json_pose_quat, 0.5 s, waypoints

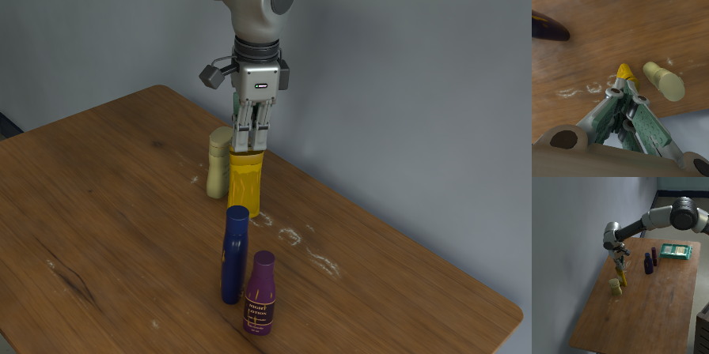R 883 242 159, 0 0 -100, 8 100 0, 0. Camera 595 -551 716, 30 74 -60, 94 -32 8
{"arm": {"position": [0.883, 0.242, 0.159], "rotation": [0.000, -0.040, -0.999, 0.002], "gripper": 0.000}}

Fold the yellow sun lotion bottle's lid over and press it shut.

{"arm": {"position": [0.883, 0.241, 0.139]}}
